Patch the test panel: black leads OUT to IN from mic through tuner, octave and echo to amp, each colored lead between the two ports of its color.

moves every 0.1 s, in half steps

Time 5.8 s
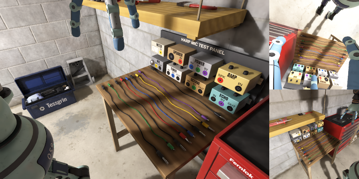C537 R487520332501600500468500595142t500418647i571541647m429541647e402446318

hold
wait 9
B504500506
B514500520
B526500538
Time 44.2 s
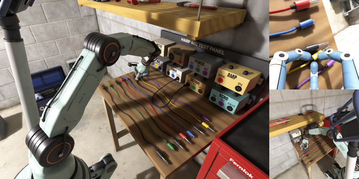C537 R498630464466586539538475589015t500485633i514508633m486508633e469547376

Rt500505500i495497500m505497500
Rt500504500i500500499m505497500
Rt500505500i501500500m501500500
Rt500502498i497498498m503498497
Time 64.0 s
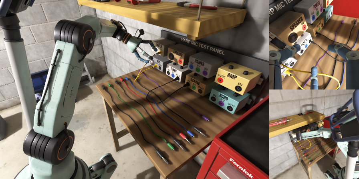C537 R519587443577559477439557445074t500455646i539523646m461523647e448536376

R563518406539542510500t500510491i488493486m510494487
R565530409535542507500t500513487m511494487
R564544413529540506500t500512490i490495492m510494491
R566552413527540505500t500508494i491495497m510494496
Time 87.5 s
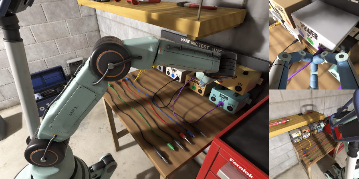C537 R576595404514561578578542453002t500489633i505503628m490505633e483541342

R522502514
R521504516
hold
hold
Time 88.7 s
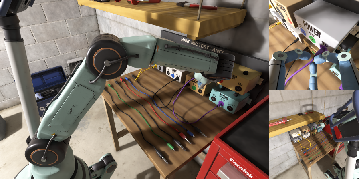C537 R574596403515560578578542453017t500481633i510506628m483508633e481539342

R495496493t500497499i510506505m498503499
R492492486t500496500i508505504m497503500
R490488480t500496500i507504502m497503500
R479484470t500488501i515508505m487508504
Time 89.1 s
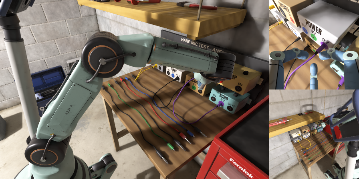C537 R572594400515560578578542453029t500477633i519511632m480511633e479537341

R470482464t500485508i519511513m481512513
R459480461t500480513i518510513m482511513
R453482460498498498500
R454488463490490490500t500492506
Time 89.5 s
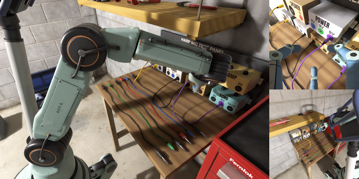C537 R563590391516561578579539453073t500456645i539522646m461523646e470531338

R460494466481482480500i501501501
R471506472472472466500
R480514476462462456500t500484499i494497494m504498496
R488522479453450450500t500497500i496498496
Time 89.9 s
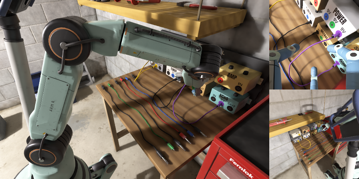C537 R557592384518573566595505469075t500448647i536521644m463522645e462526338

R493524482447442449500t500505499i495497494m506497494
R497526483446438453500t500505500i496498494m505497494
R497526485445434457500t500505500i496498494m505497494
R497528485444432463500t500505497i496498494m504497494
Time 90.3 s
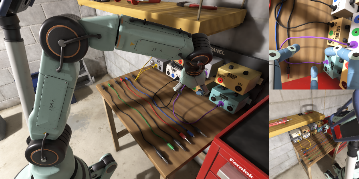C537 R556598380521589541592468523062t500454646i531518637m469518638e459525340

R497528483445430469500t500505498i496497495m504498494
R497528483444430473500t500506495i496497497m504498496
R497530483443428479500t500505495i496497499m504498498
R495530485442426485500t500504494i496498499m504498499
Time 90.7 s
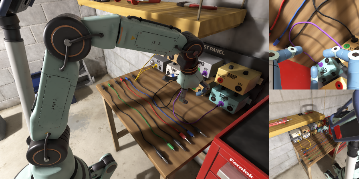C537 R555605375524596513557475579049t500462641i526515633m474515633e459526342

R497530483441426491500t500506493i495497500m505497500
R497530485442426497500t500505494i495497500
R497532485442426503500t500505495i495498500m504497500
R498536487442428507500t500504498i495497500m504497500
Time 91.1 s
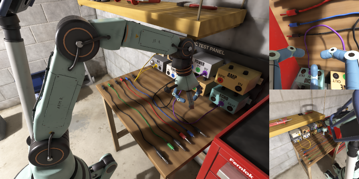C537 R555612371526595484503515599037t500468633i521512633m478512633e462528346

R498536489441430511500t500504499i495497500m505497500
R498534491446436516500i495497500m505497500
R500528492454448518500t500503500i495497500m505497500
R501520494467464514500t500506500i495497500m505497500
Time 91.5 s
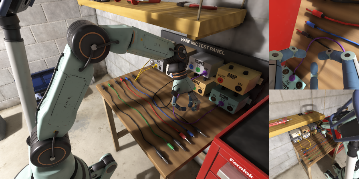C537 R555618369528588461459547578026t500472633i515508633m484509633e466532352

R498514498478478508500t500506500i495497500m505497500
R498508498489490504500t500506500i495497500m505497500
Rt500506500m505497500
Rt500506500
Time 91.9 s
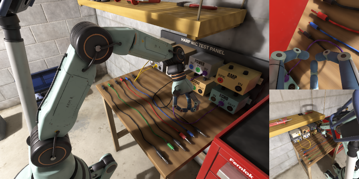C537 R555620368529586457452552571013t500480633i510506633m490506633e468534354

Rt500506499
Rt500506499
Rt500505500i499500500
Rt500505500
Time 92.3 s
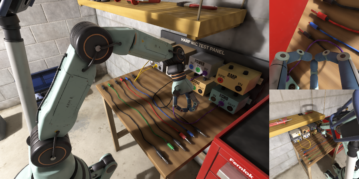C537 R555620368529586457452552571007t500487633i509505633m491505633e468534354

Rt500500499i498499499m501499499
R503500493501500504500t500502500i500500499m500500499
R507502485502500513500t500502500
R514504472500502520500
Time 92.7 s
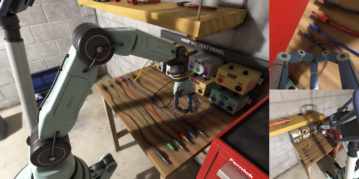C537 R556620366523588458449548572004t500489632i508505632m491505632e469534353

R520504461501504529500
R521506455502504533500
R521508453501502535500t500496500i504502500m497502500
R521508453502502533500t500491500i508504500m492505500
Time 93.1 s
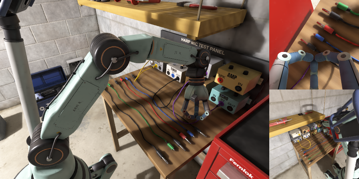C537 R559621356500591458441533573007t500488632i510506632m490506632e480542352

R518510459502504531500m493504501
R515514466500502522500i505503501m495503501
R511520476500502512500
R507522485
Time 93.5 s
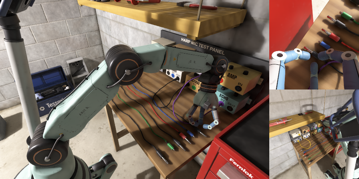C537 R562625350486590459438524575021t500481632i516509633m484509633e489551351

R504522491500500502500
R501520494
R500514498
R495510503500506492500
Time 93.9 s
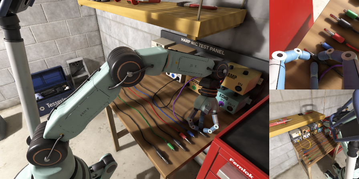C537 R562629349486590459438524575021t500481632i516509633m484509633e491552350

R492508509498514481500
R487506514495518464500
R485508515493520452500
R485508515491520451500
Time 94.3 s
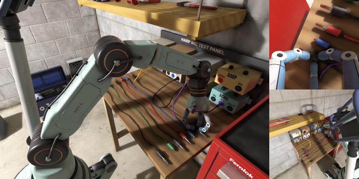C537 R560630351506590456459542581021t500481632i516509633m484509632e482544351

R487506514490518459500m499501500
R492504511493510472500
R497502506498498489500m499502501
R500502500498494500500
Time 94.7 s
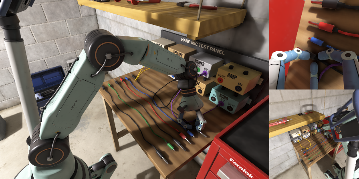C537 R559631353518586452470551581021t500481632i516509632m484509632e476539352

R500502500
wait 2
Rt500505500i496498500m504498500
hold
Rt500500501i496498500m504498500
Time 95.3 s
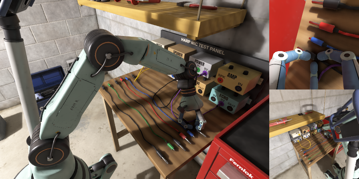C537 R559631353518586452470552580016t500483632i514508633m486508633e476539352

R500504500t500498500i495498500m505498500
Ri495498500m504498500
Ri500500499m504498500
Ri501501500m504498500
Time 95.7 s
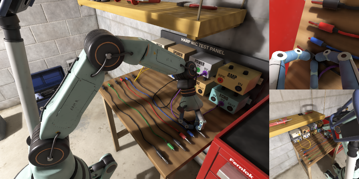C537 R559631353518586452470552580012t500482632i511506633m490506633e476539352

Rt500501500i498499499m501499499
Rt500504499i494497497m504498496
Rm504498496
Ri494497497
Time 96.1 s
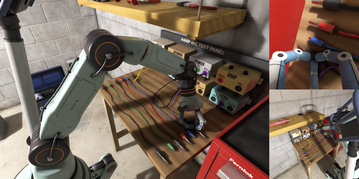C537 R559631353518586452470552580009t500483631i510505632m491505632e476539352

hold
Rm505498498
Rt500502500i494497497m506497497
hold
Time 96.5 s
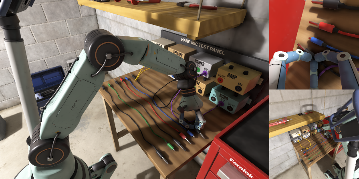C537 R559631353518586452470552580007t500485630i509504633m491504632e476539352

Rt500503499i493497495m507497495
R500498498t500503499i492496494m508496494
R500490498
R502478498502498500500t500503499i490496493m510496493
